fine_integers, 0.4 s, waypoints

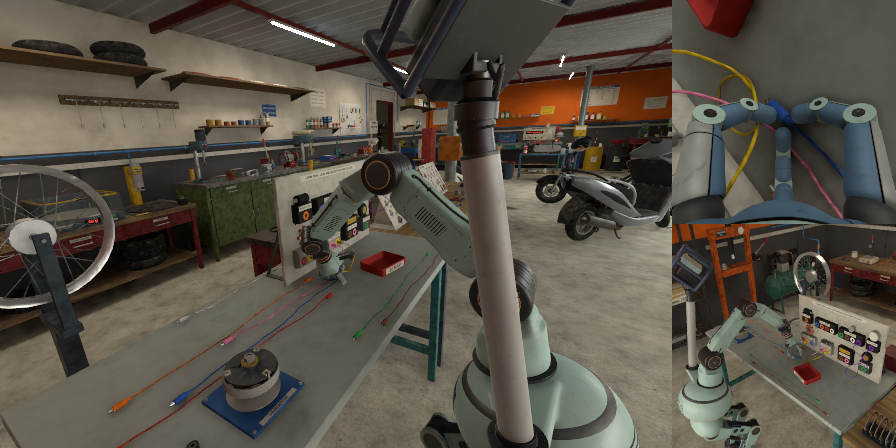R 538 -114 808, 9 -59 -80, -11 79 -60, 19, tips 0 -18 133, 16 8 132, -16 8 132. Base. Camera -164 689 1333, 63 -72 -28, -76 -65 -5
53759,-11388,80832,-2054,29214,-9753,1939,0,-1770,13276,1575,795,13238,-1584,798,13237,0,0,0

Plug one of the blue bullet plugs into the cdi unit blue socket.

53696,-11462,80466,-2054,29217,-9798,368,0,-1018,13274,801,432,13269,-829,441,13258,4,-14,0
